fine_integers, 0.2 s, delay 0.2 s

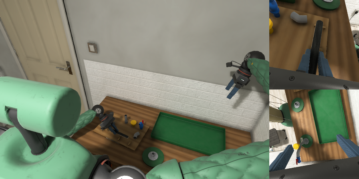R 785 -584 1247, -17 32 -93, 98 -6 -20, 110. L 645 89 825, -13 -67 -73, -98 19 0, 20. Camera -123 -344 1854, 76 27 -59, 32 -95 -2
78453,-58372,124679,-20590,-18709,-1302,11000,64517,8865,82451,15825,-19181,6300,1963

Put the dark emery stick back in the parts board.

78447,-58374,124676,-20595,-18718,-1307,11000,62875,3861,79704,15930,-19115,6320,0
